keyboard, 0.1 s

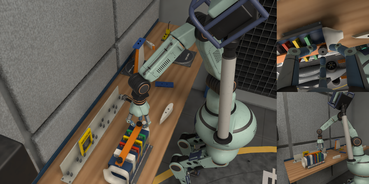R 8 975 808, 1 100 0, 94 -1 35, 40, tips 0 -28 146, 24 14 146, -24 14 147. Base. Camera 1148, 0 69 72, 100 0 0

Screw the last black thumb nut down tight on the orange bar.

> x5 thumb 0 6 0 index -4 -2 0 middle 5 -3 0
